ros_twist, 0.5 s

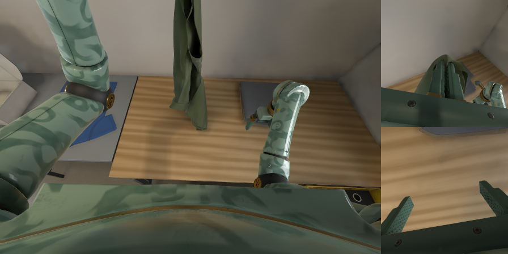R 415 -302 904, 0 0 -100, 0 -100 0, 110. L 495 28 1389, 71 -60 -38, -64 -77 0, 4. Base. Camera 103 1 1455, 49 1 -87, 2 -100 0

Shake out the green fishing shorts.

right_twist: {linear: {x: 0.000, y: 0.000, z: 0.000}, angular: {x: 0.00, y: 0.00, z: 0.00}}
right_gripper: {position: 0.110}
left_twist: {linear: {x: 0.000, y: 0.000, z: 0.000}, angular: {x: 0.00, y: 0.00, z: 0.00}}
left_gripper: {position: 0.000}
cmd_vel: {linear: {x: 0.000, y: 0.000}, angular: {z: 0.000}}
